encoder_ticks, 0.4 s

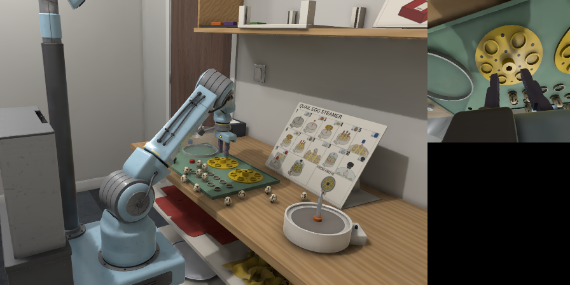R joints -8 46 40 80 -52 77 33, 568 305 61, 0 1 -100, -3 -100 -1, 35. Torso joints 440. Base. Camera -207 -810 514, 53 80 -30, 84 -54 4
1952,2576,2506,2955,1454,2921,2421,35,440,0,0,2048

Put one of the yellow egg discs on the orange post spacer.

1965,2595,2516,2986,1439,2879,2442,27,439,0,0,2048
